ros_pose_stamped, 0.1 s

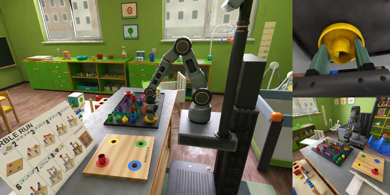R 378 5 46, 0 0 -100, 1 -100 0, 48. Base. Camera 144 996 624, 24 -89 -40, -97 -24 -4
pose: {position: {x: 0.3783, y: 0.0051, z: 0.0456}, orientation: {x: -1.000, y: -0.004, z: -0.001, w: 0.002}}
gripper: {position: 0.0483}
base: {forward: 0.0000, left: 0.0000, turn_left: 0.000}

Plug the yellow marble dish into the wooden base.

pose: {position: {x: 0.3783, y: 0.0051, z: 0.0458}, orientation: {x: -1.000, y: -0.004, z: -0.001, w: 0.002}}
gripper: {position: 0.0083}
